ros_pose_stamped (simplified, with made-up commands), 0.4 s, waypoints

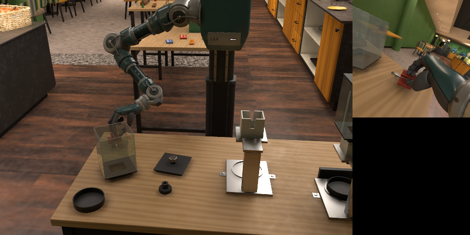R 371 -381 54, 50 -26 -83, 42 -77 49, 12, tips 15 34 124, 24 60 126, 7 60 125, -10 40 66, -21 39 60. Base. Camera 1563 112 749, -88 -18 -45, -19 98 -2
pose: {position: {x: 0.3714, y: -0.3806, z: 0.0537}, orientation: {x: 0.915, y: 0.275, z: 0.212, w: 0.204}}
gripper: {position: 0.0118}
thumb: {thumb_x: 0.0152, thumb_y: 0.0335, thumb_z: 0.1241}
index: {index_x: 0.0236, index_y: 0.0601, index_z: 0.1255}
middle: {middle_x: 0.0065, middle_y: 0.0605, middle_z: 0.1250}
ring: {ring_x: -0.0098, ring_y: 0.0403, ring_z: 0.0663}
little: {little_x: -0.0215, little_y: 0.0392, little_z: 0.0599}
base: {forward: 0.0000, left: 0.0000, turn_left: 0.000}

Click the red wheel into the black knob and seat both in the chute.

pose: {position: {x: 0.3734, y: -0.3858, z: 0.0453}, orientation: {x: 0.915, y: 0.275, z: 0.212, w: 0.205}}
thumb: {thumb_x: 0.0152, thumb_y: 0.0332, thumb_z: 0.1242}
index: {index_x: 0.0242, index_y: 0.0604, index_z: 0.1248}
middle: {middle_x: 0.0065, middle_y: 0.0606, middle_z: 0.1251}
ring: {ring_x: -0.0098, ring_y: 0.0404, ring_z: 0.0657}
little: {little_x: -0.0209, little_y: 0.0395, little_z: 0.0595}
base: {forward: 0.0000, left: -0.0001, turn_left: 0.000}
